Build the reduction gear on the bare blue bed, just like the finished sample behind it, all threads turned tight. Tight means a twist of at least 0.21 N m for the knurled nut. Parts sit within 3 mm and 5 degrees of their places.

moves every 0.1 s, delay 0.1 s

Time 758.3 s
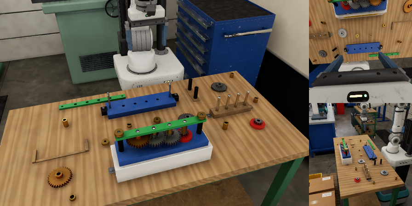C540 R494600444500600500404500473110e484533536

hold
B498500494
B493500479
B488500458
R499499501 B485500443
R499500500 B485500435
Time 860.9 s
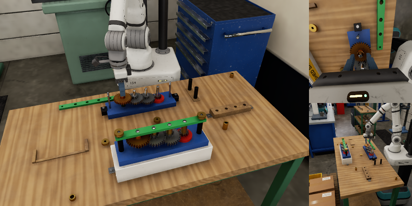C540 R466658458500600500477500597036e477535525

R537495489
R546503486
R549507486500499500500
R550508485
R551508484
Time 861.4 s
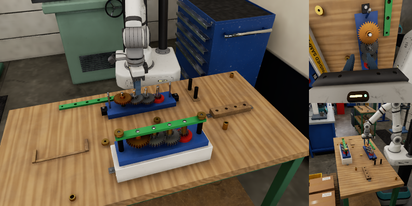C540 R485655452499600500476500597036e481536523

R551508484
R551508485
R551508485500499499500
R551508484
R551508484
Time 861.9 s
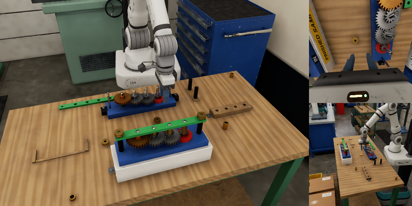C540 R513659444499600500475500597036e490539511

R551508485
R551508485
R551508485499499499500
R551508484
R550508485
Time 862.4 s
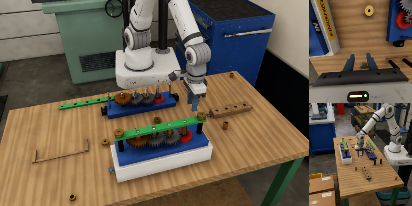C540 R540664436500600500474500597036e504547500

R550508485
R548507485500499500500
R540507488
R530507491
R518507494
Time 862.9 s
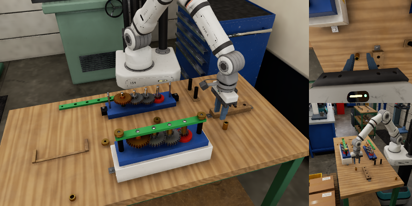C540 R566668428499600500473500596036e519558491

R510507497
R505506499
R502504500
R500502500
hold
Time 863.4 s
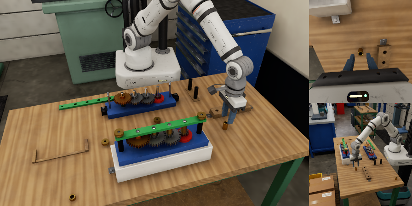C540 R572671426500600500473500596036e523562488

hold
hold
R499510500
R499520500
R500523500
R500519500500500500464
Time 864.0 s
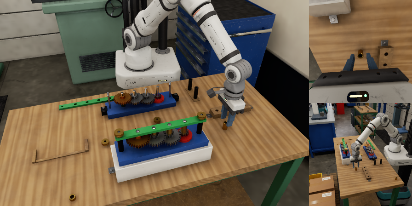C540 R572676426500600500473500596036e524564487

R500513500
R500508500
hold
hold
hold
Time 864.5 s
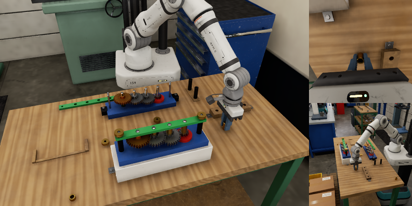C540 R572682426500600500473500596019e526566485

hold
R499492501
R496483503
R485478509
R473478517
R463480523
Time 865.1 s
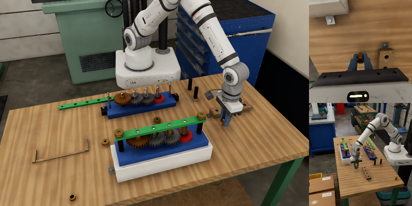C540 R569676428500600499473501596018e523562488

R459482526
R457483527
R457483527
R457483527
R457484527
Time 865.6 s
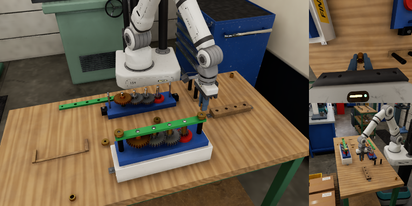C540 R547666441500600499473501596018e508547501

R457484527
R457483527
R457483527
R457483527
R457484527
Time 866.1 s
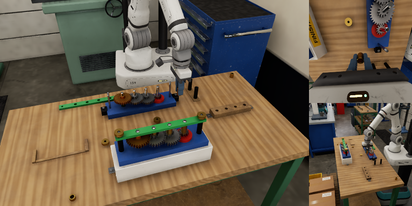C540 R526658455500600499473501596018e492537519

R458486526
R466493521
R476500515
R488506507
R496509502
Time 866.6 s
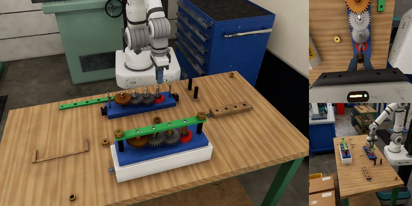C540 R504653469500600499473501596018e482534537

R500508499
R500505499
R500502500
hold
hold
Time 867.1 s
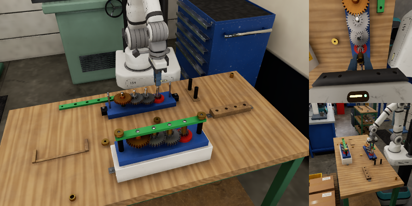C540 R503656469500600500473500596018e483534534

hold
R500503500
R500506500
R500507500
R500509500
R500515500
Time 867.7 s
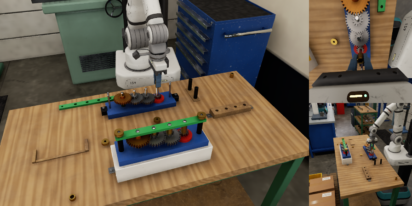C540 R504659469500600499473500596018e483534533

R500521500
R500521500
R500517500
R500511500
R500506500
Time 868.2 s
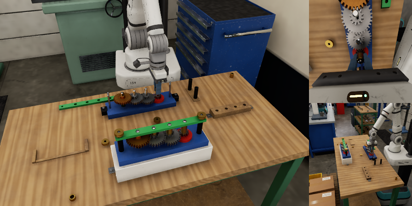C540 R504668469500600500473500596018e486536524

R500503500
hold
hold
R500500500
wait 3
R500500500500500500514
hold
hold
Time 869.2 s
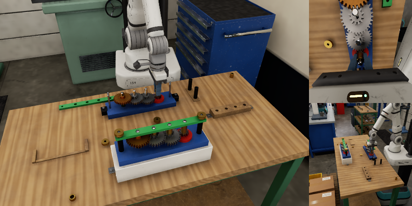C540 R504670469500600500473500596018e486536522

hold
hold
hold
R500495500
R500485500
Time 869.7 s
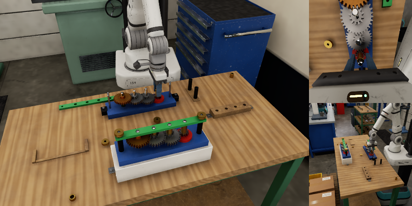C540 R504669469500600500473500596032e486536522

R500472501500500500504
R502459502
R508457505
R519468510
R530485516
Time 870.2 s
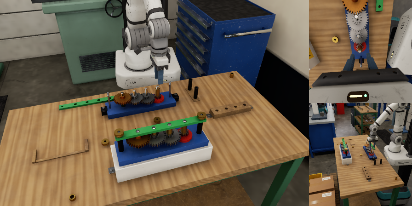C540 R506652471500600499473501596036e482534537

R540500521
R546509524
R548512526
R549513526
R549513526
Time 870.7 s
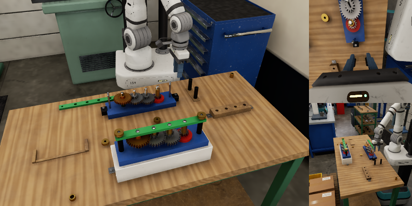C540 R529653483499600499473500596036e484534538

R549513526
R548512526
R548512526
R549512526
R549513526
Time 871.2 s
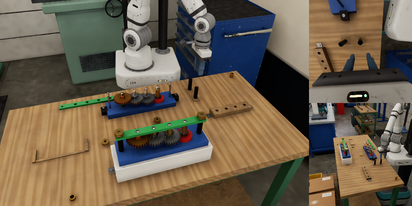C540 R553659495499600499473500596036e496535532

R549513526
R549513526
R549513526
R549513526
R549512526
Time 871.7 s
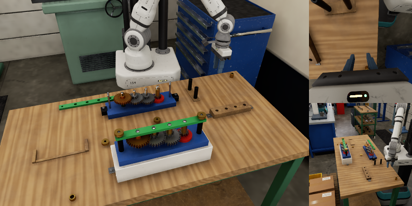C540 R582666511499600499473500596036e516541531

R545512524
R537511519
R528511514
R518510509
R509508505
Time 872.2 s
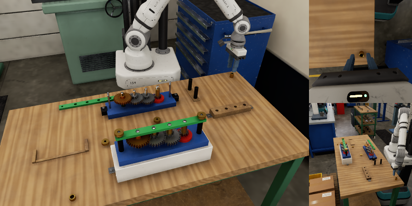C540 R601672521499600500473500596036e533549533

R503506502
R501504500
hold
hold
hold
hold
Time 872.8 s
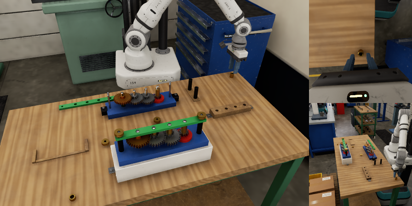C540 R603674522500600500473500596036e536551533

hold
R500501500
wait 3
R500509500
R500518501
R500520501
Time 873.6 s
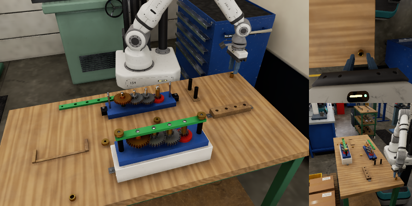C540 R603676522500600500473500596036e537552533

R499515500500500499464
R499510500
R500505500
R501502500
hold
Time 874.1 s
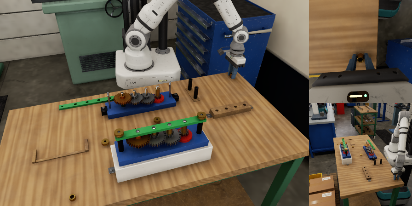C540 R603683522501600500473500596024e541555533

hold
hold
hold
R499490499
R496478498
R487468494
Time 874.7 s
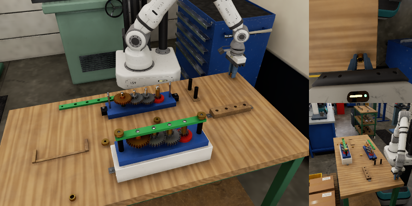C540 R603681522501600500473500596019e540554533

R477465489
R466471482
R457481478
R454488477
R453491476
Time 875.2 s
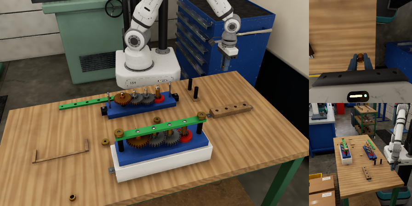C540 R586666514501600500473500596019e522544532

R453491476
R453491476
R453491476
R453491476
R453491476
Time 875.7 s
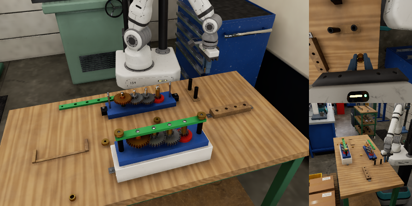C540 R563662502501600500473500596019e503537531

R453491476
R453491476
R453491476
R453491475
R453491475
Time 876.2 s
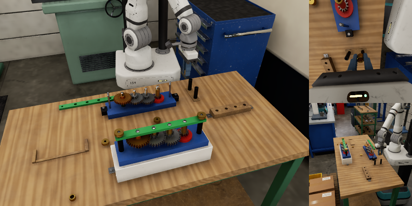C540 R535656488501600500473500596019e488534536

R453491476
R453490476
R453490475
R453491474
R453494475
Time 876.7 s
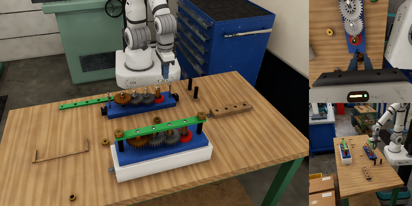C540 R509651475501600500473500596019e481534541

R455498477
R466507482500500501500
R478515487
R488516493
R495512497
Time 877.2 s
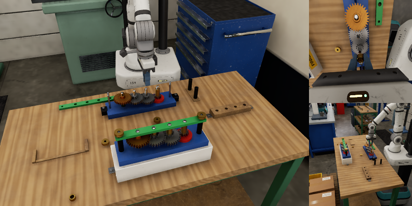C540 R491655466501600500473500596019e481534536

R499508499
R500505499
hold
R500501500
hold
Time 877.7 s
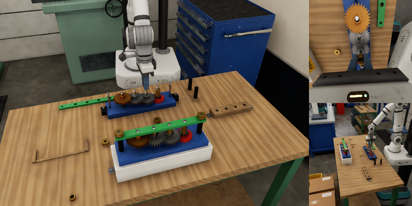C540 R491658465500600500473500596019e481534532

hold
R500503500
R500506500
R500510500
R500513500
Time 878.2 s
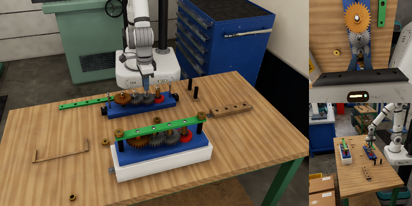C540 R491660465501600500473500596019e482534530

R500517500
R500518500
R500513500
R500507500
R500503500
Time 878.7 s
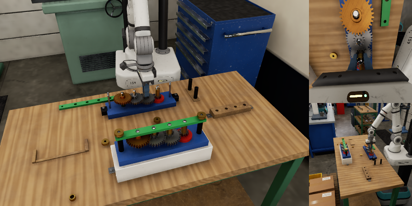C540 R491668465500600500473500596019e483536523

hold
hold
R500500500500500500514
hold
hold
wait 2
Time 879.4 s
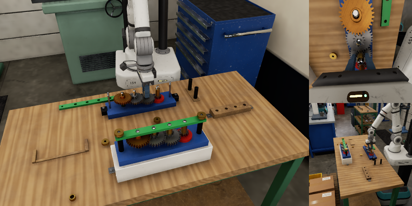C540 R491668465500600500473500596032e483536522

hold
R500494500
R500484500
R500470500500500500503
R499458498
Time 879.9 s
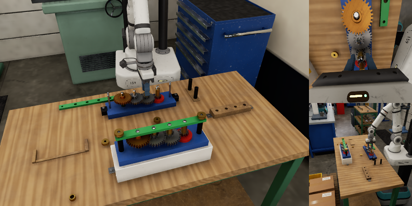C540 R491664465500600500473500596033e482535525

R495457491
R490466480500499501500
R484481467500498501500
R480495457500496502500
R477502452499496503500
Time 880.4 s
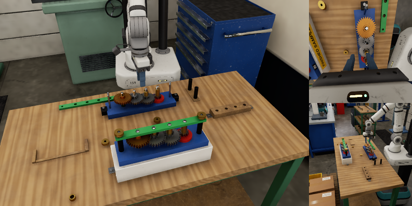C540 R485647455500600500471500596036e481534533

R476504451499496503500
R476504451499495502500
R475504451499495502500
R475504451498495503500
R476504451498495503500
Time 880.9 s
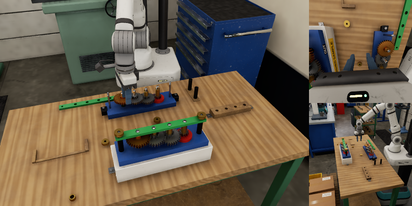C540 R472649428495600499463500593036e479539510

R477504451498496503500
R476504451498496503500
R476504451498495502500
R476503451498495502500
R476504451498496503500
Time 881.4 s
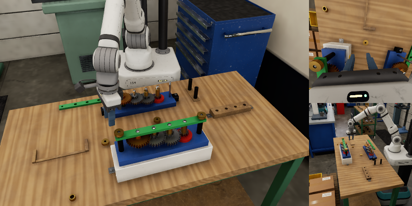C540 R459651401491600496455500589036e474549489

R476504452498496503500
R476503451498495503500
R476503451498495502500
R477504451498495502500
R477504451498496502500
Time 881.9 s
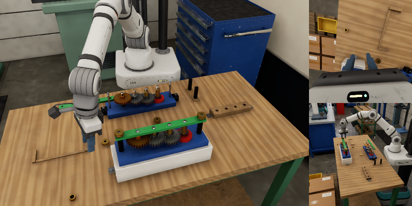C540 R447653377488599493448500585036e468566470

R478505454498496502500
R480507459498496502500
R484512465498497502500
R489527476
R493540485
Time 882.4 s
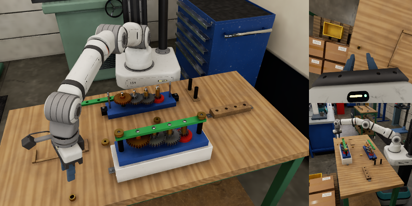C540 R435658353485598489442500581036e462596452

R496539493
R499531498
R500520500
R500513500
R500508500
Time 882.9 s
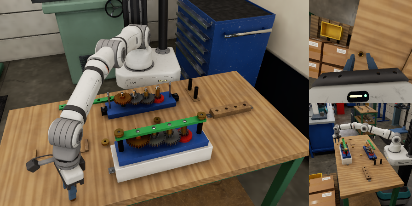C540 R434675351485598489442500581036e461608448

R500504500
R500502500
hold
hold
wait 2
R500506501
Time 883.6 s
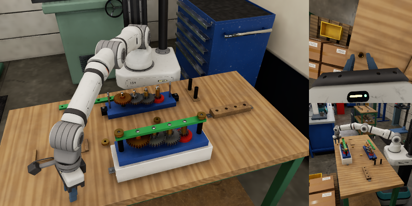C540 R434677350485598489442500581036e461609448

R500512501
R500513501
R500509500500500500465
R500506500
R500504500
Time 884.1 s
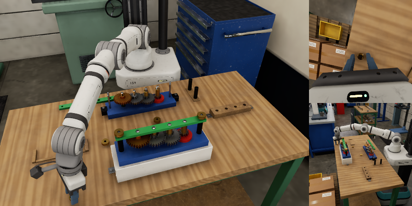C540 R434682351485598489442500581036e461610448

hold
hold
hold
hold
hold
R500489500
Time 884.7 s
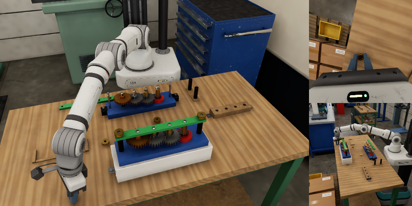C540 R434683351485598489442500581019e461610448

R500477501
R501462504
R502453507
R506451515
R510456524500501500500
